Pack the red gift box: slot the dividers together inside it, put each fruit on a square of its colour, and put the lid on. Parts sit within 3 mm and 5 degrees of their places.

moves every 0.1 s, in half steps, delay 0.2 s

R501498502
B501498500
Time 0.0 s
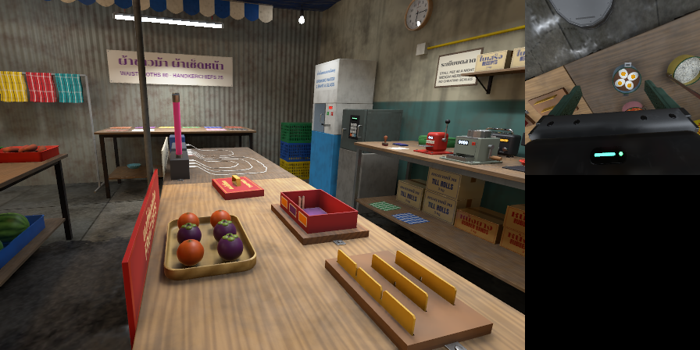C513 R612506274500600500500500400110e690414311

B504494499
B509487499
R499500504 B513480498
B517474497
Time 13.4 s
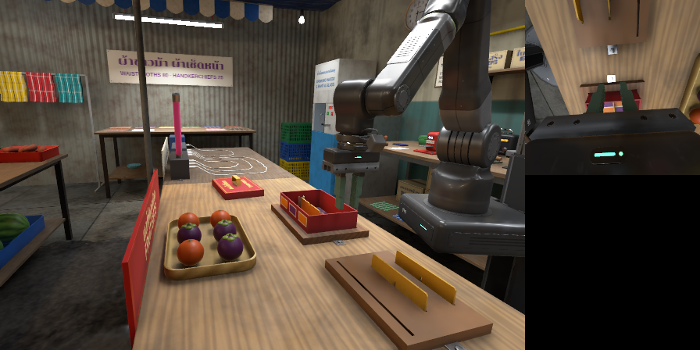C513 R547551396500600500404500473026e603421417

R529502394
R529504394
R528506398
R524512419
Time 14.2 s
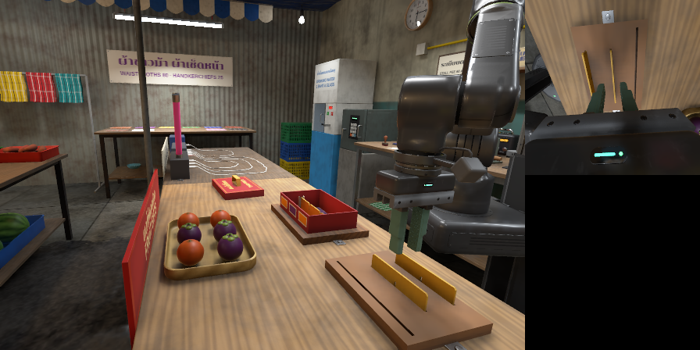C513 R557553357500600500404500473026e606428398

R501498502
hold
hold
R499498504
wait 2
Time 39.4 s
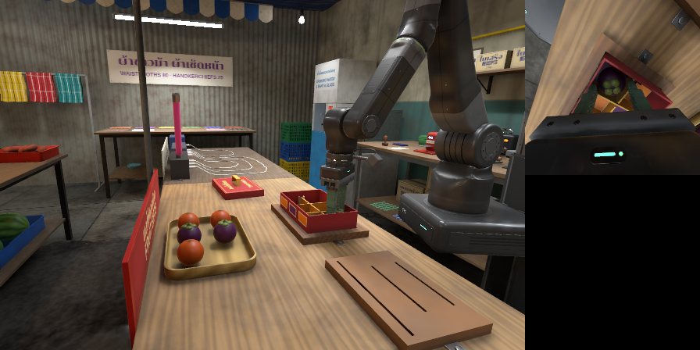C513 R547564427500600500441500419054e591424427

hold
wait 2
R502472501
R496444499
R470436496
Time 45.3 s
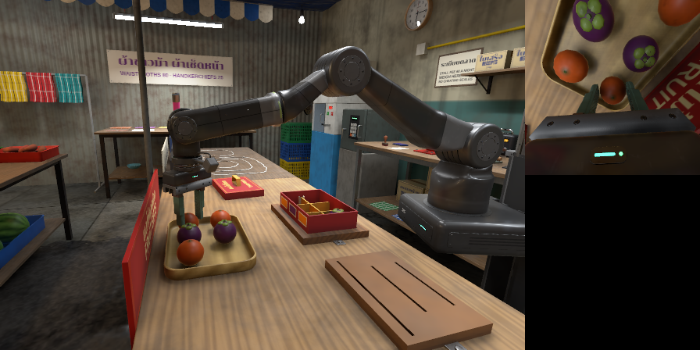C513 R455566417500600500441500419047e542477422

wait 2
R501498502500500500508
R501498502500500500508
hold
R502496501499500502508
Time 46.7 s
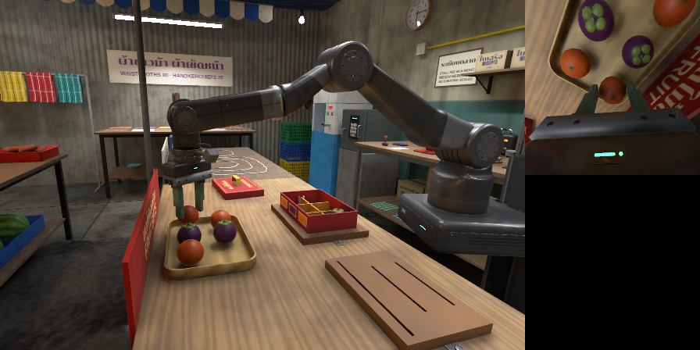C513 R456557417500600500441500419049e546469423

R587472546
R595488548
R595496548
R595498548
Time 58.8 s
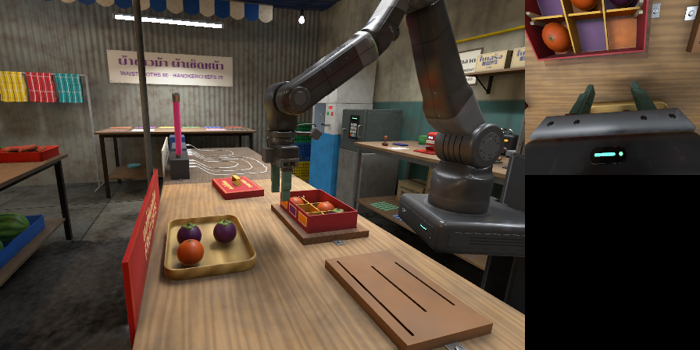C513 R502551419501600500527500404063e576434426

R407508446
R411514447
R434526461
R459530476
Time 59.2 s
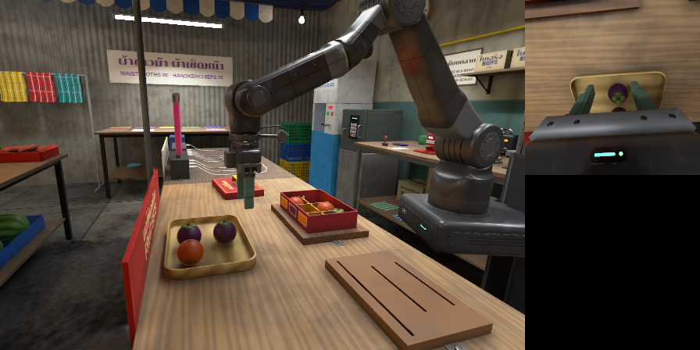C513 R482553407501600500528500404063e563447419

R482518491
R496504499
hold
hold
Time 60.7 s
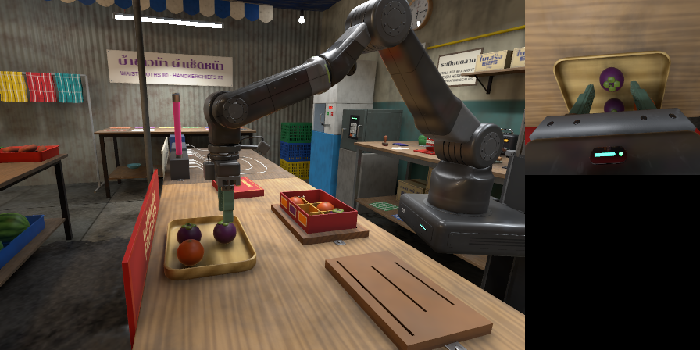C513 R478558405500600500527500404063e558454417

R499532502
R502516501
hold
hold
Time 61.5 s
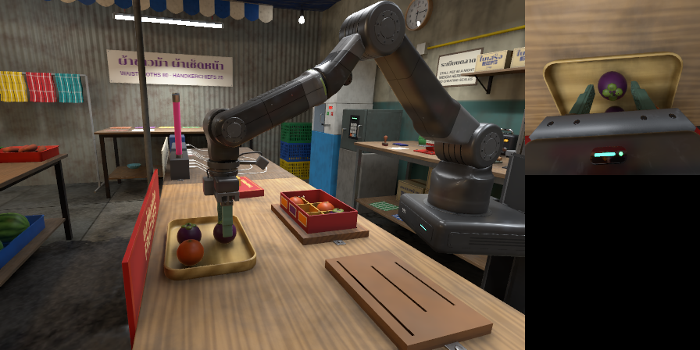C513 R477566405500600500527500404060e555458416

hold
R502498501500500500497
hold
R501498502500500500497
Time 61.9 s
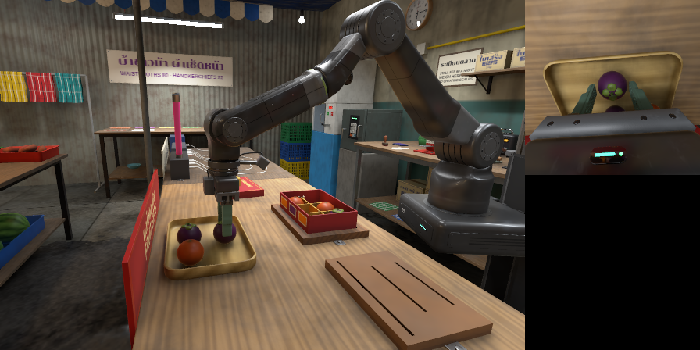C513 R477566405500600500527500404054e555458416

hold
R503498503500500500497
hold
hold
hold
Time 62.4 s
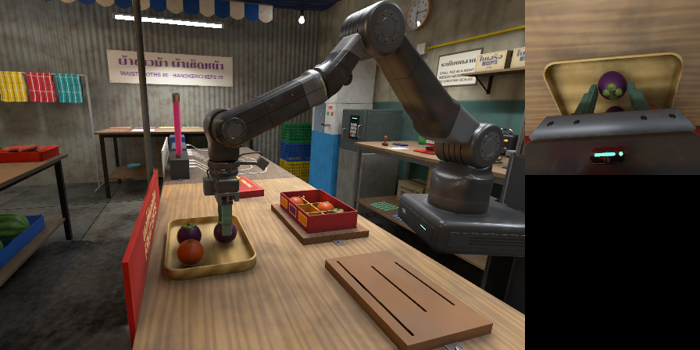C513 R477566405500600500527500404051e555458416

hold
R502468501
R505436503
R523416515
R546418531
R569440545
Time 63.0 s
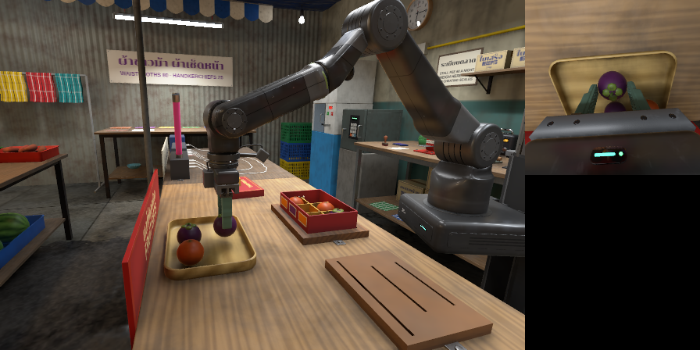C513 R478557406500600500527500404051e560451418

R584470556
R592490560
R593496562
R593498562
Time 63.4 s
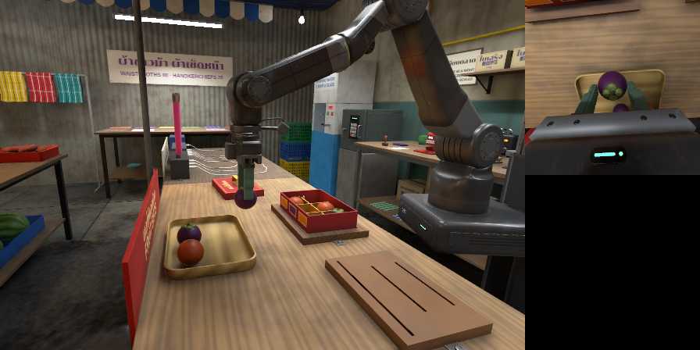C513 R496547417500600500527500404051e573436425

R593498560
R595500561
R592502558
R572508546
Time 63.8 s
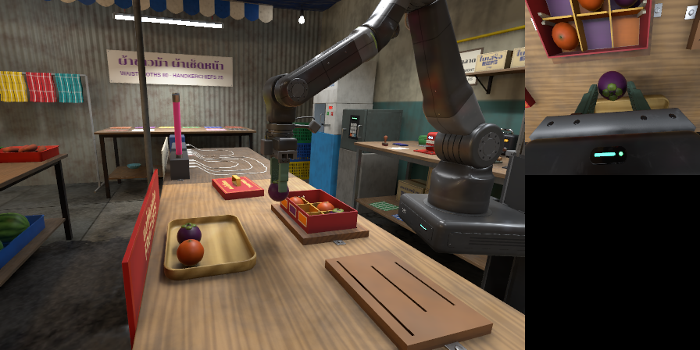C513 R517547431500600500527500404051e586426432

R549512532
R524510517
R509502506
hold
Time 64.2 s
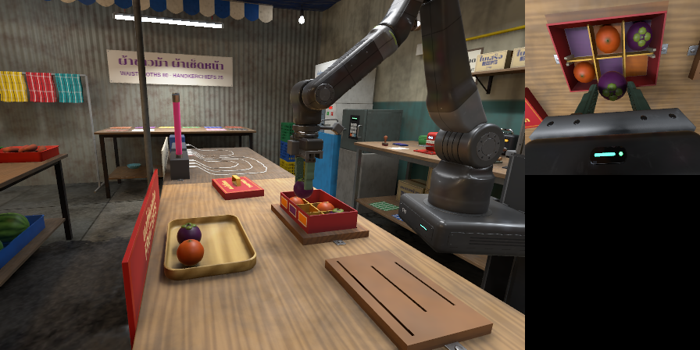C513 R528549438500600500527500404051e591423435

hold
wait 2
R501498498
hold
hold
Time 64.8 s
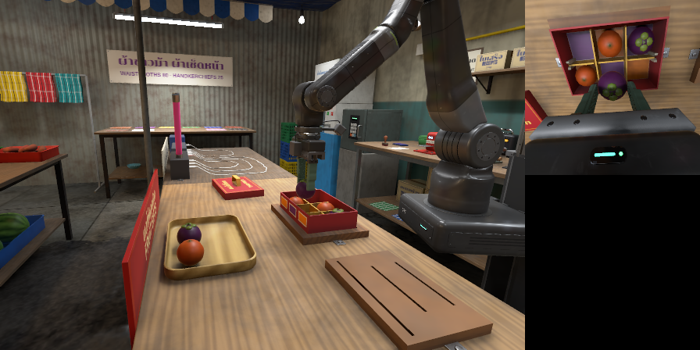C513 R528549438500600500527500404051e591423435

hold
R502512501
R502526501
R502540501
R502548501
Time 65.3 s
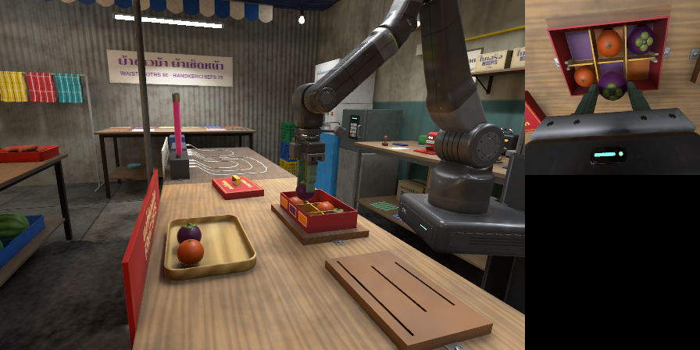C513 R528553438500600500527500404051e589424435

R502548501
R502542501
R502526501
R502512501499500502503
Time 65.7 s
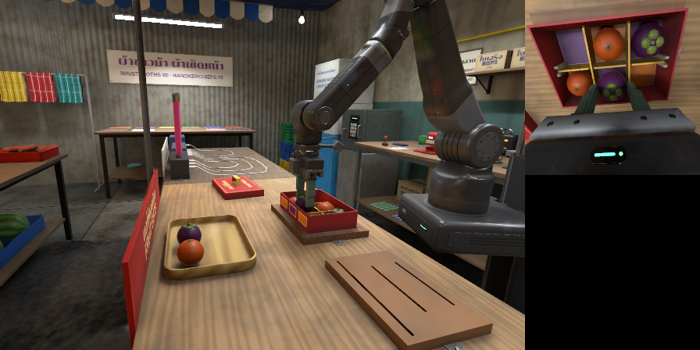C513 R528563438500600500527500404051e582428433

hold
hold
hold
hold
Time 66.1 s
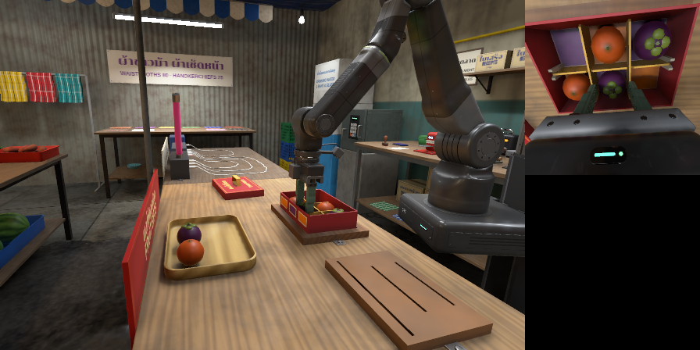C513 R528564438500600500527500404054e581429433

hold
R502470501
R497442497500498500500
R477436479500488500500
R450448455500478500500
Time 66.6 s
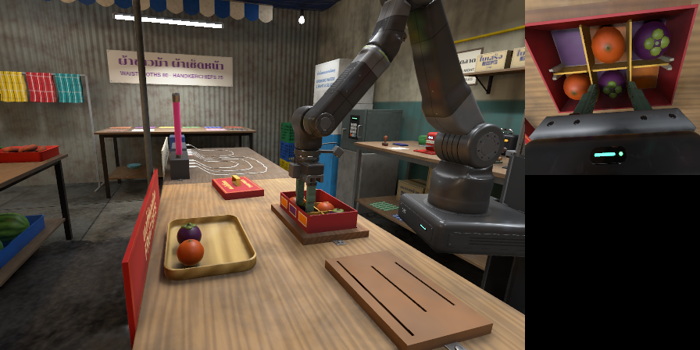C513 R528560438500600500527500404054e585426434

R432470438500472500500
R423488432500468500509
R422496429500466500500
R422498429500466500500
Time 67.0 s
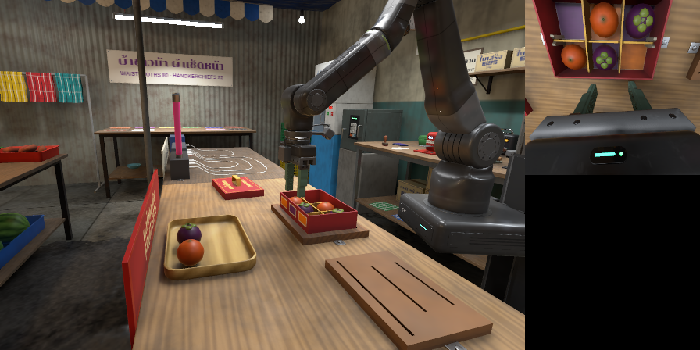C513 R516551427500600500543500410054e582429429

R422500429500468500500
R421500431499468502500
R421498431499466502500
R421498431499466502500
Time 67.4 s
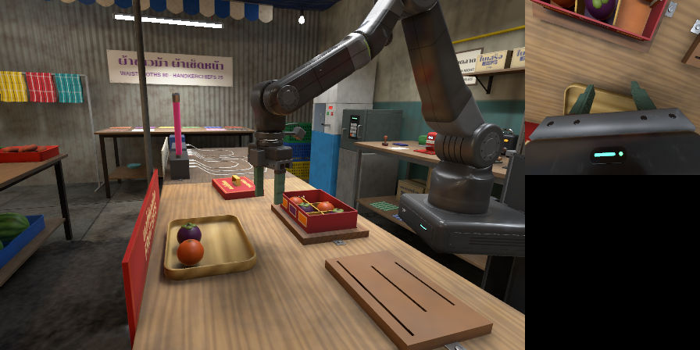C513 R498551412500600500565500424063e571439420

R422500429498468499500
R421502431498468499500
R421506431499466502500
R426514436499468502500
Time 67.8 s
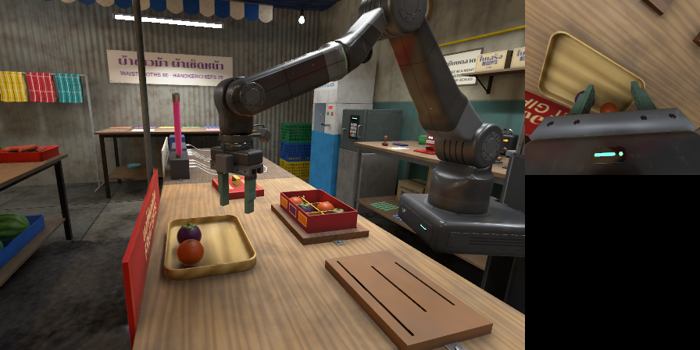C513 R480551396501600500582499443063e560454412

R445524452499478502500
R467530470499486502500
R487518488
hold
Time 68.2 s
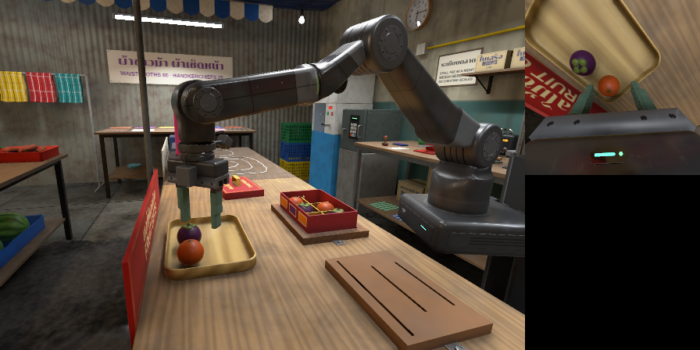C513 R466556384501600501592500460063e551471405

R501496502498500501500
hold
hold
hold
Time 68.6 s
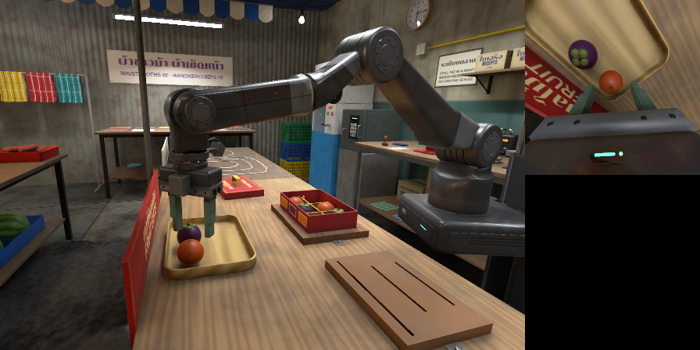C513 R465557383500600500593500462063e551472405

hold
hold
R501496502
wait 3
R499516502
R497534503
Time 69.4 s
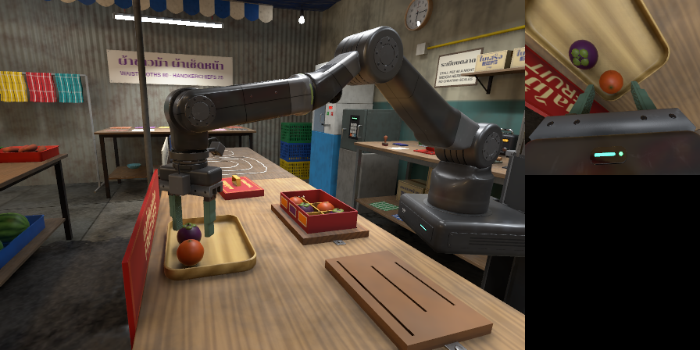C513 R464557383500600500593500462063e551472405

R499540504
R499530502
R501516502
hold
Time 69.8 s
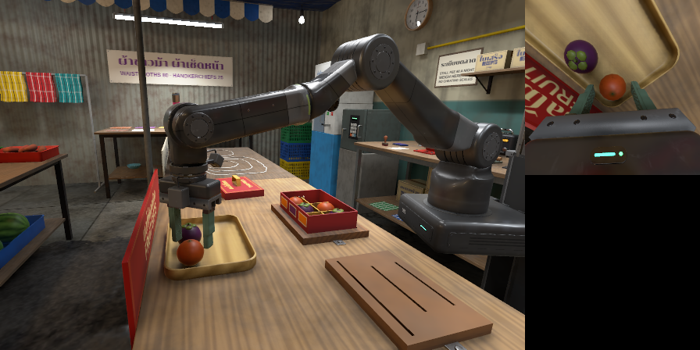C513 R464565383500600500593500462063e549476405

hold
R502498501500500500497
R502498501500500500496
hold
R502496501500500500497
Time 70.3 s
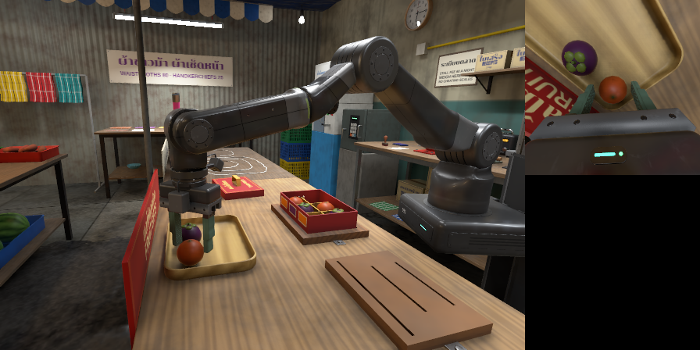C513 R464566383500600500593500462063e549476404

hold
R501498502500500500497
hold
R503498503500500500497
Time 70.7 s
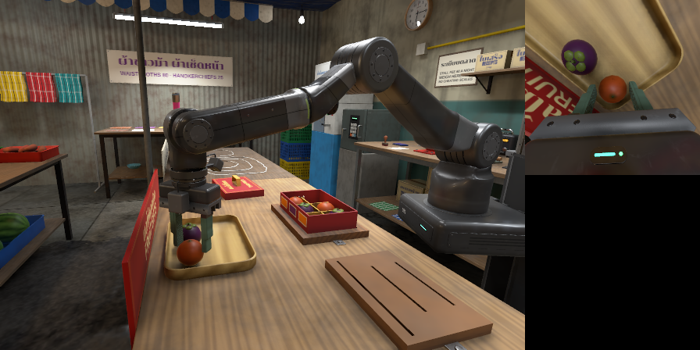C513 R464566383500600500593500462053e549476404

hold
hold
R502498501499500502497
hold
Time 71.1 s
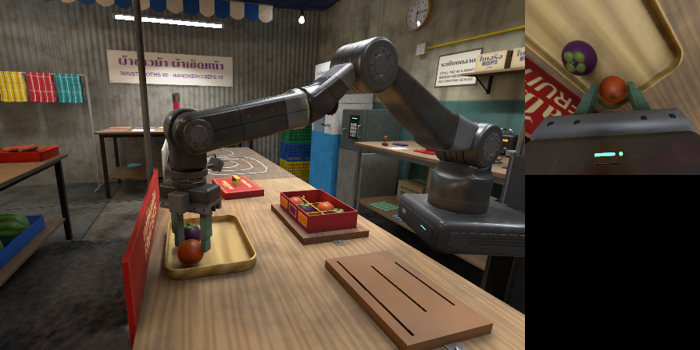C513 R464566383500600500593500462051e549476404

R502496501500500500500
hold
R501498502
R501492502
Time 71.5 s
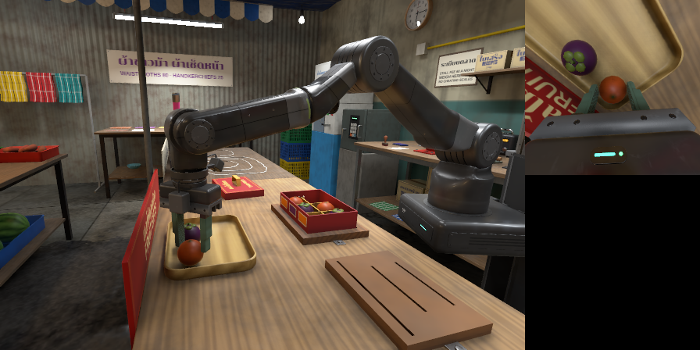C513 R464566383500600500593500462050e549476404

R501468502
R505442503
R522422512
R541416524
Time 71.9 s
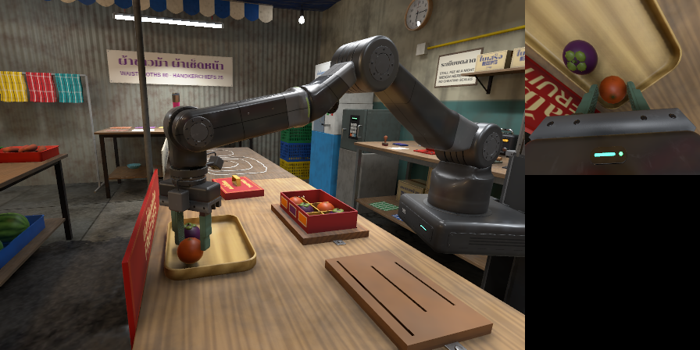C513 R464560384500600500593500462050e550473405

R566438541
R583468552
R591486554
R593494554
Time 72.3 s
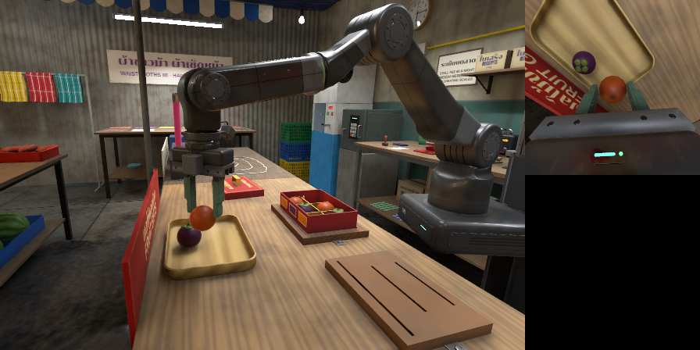C513 R474547390500600500593500462050e561453411

R593498556
R593498556
R593498556
R593498556
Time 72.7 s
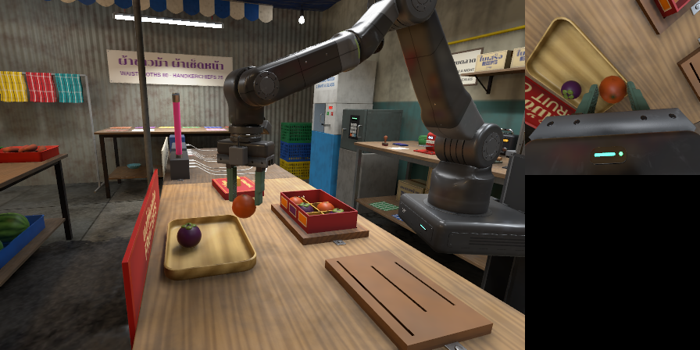C513 R495547401500600500593500462050e574437418

R593498556
R593498554
R593498554
R587502553
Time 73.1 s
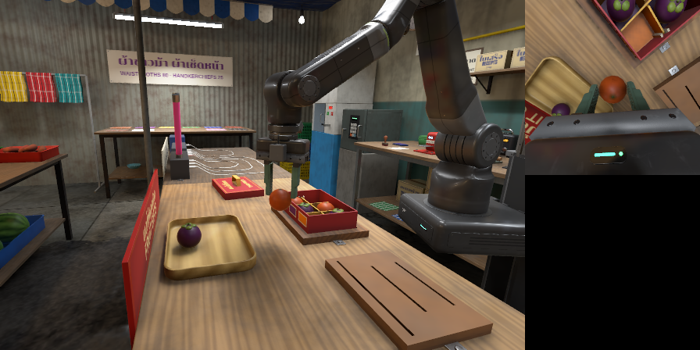C513 R517547415500600500593500462050e587427425

R569508544
R548512530
R525510513
R509502505
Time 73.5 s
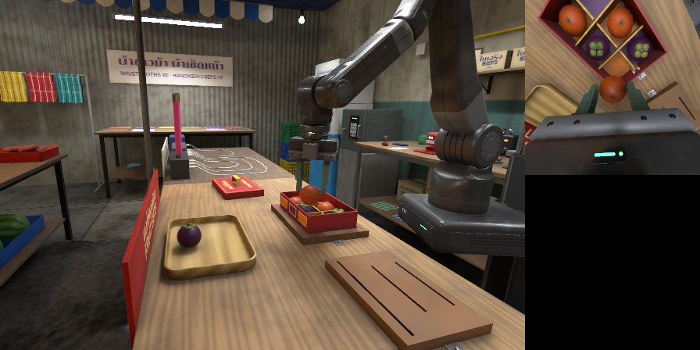C513 R532548423500600500593500462050e595422429

hold
hold
hold
hold
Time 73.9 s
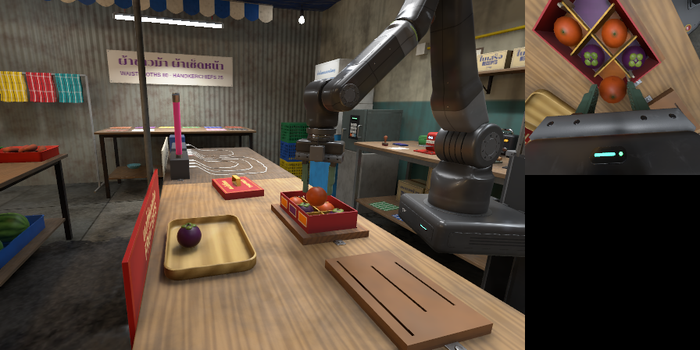C513 R534549424500600500593500462050e595421430

R500500500
hold
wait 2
R502512501
R502526501
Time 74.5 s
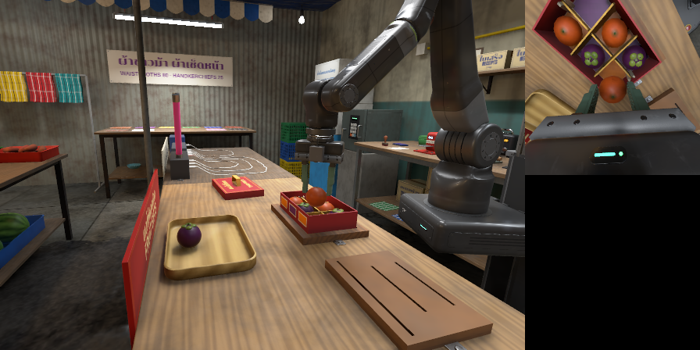C513 R533549424500600500593500462050e595422429

R502540501
R502548501
R502548501
R502542501
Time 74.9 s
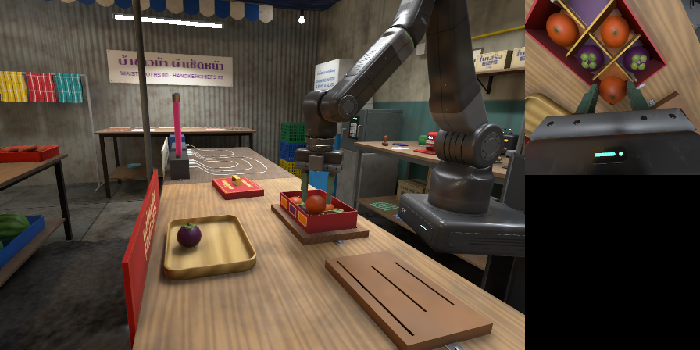C513 R533558424500600500593500462050e589425427

R502528501
R502512501500500500504
hold
hold
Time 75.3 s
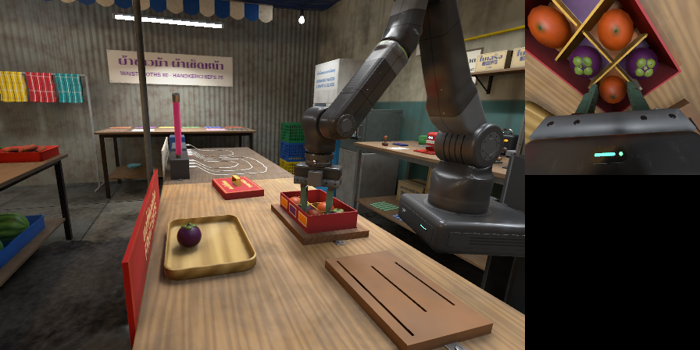C513 R533564424500600500593500462050e584428425

hold
hold
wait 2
R502472501
R498446499
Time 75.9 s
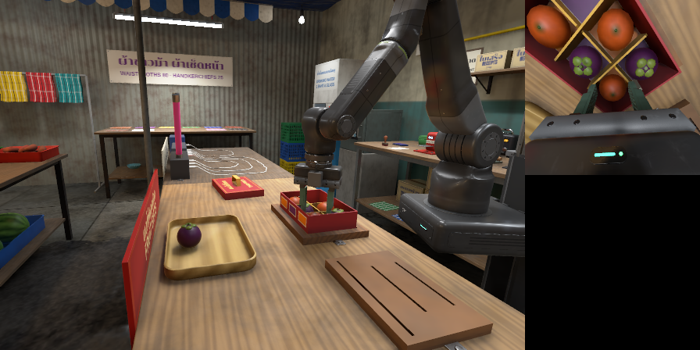C513 R533564424500600500593500462054e584428425

R473438491
R443446480
R420468472
R409486469500500500509
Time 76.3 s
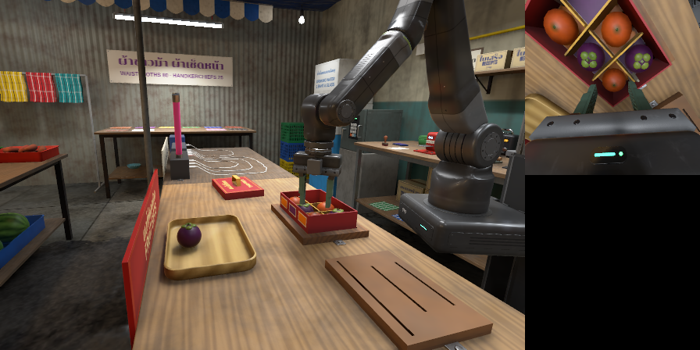C513 R527552422500600500593500462054e589425427

R404496466
R404498466
R406500466
R405500468
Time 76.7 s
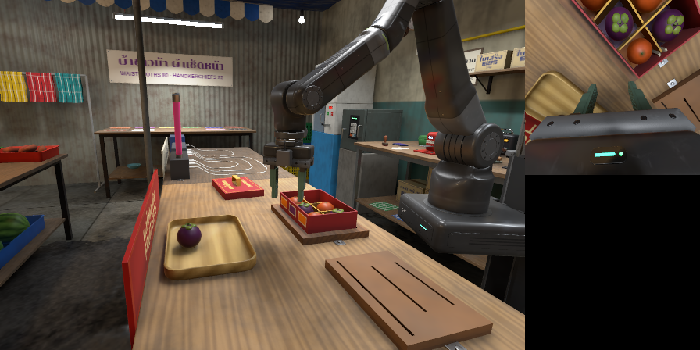C513 R506551414501600500593500462054e577434423

R405498468
R406498466
R406500466
R405502468
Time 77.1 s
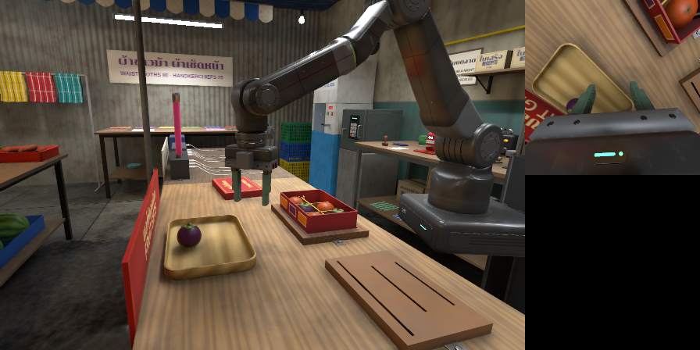C513 R487551408501600500593499462063e564446418

R405508468
R411516470
R434524476
R462526488
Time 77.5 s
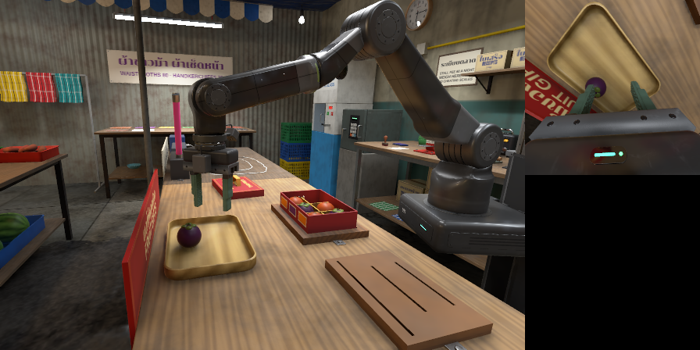C513 R466553401501600500593499462063e550466414

R485516496
hold
hold
hold
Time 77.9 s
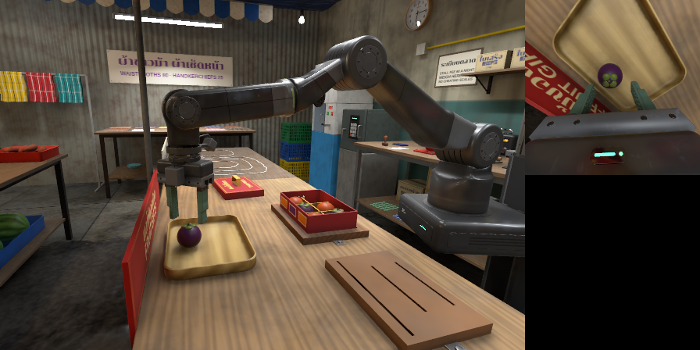C513 R458557398501600500593500462063e547474412

hold
hold
hold
R501496502
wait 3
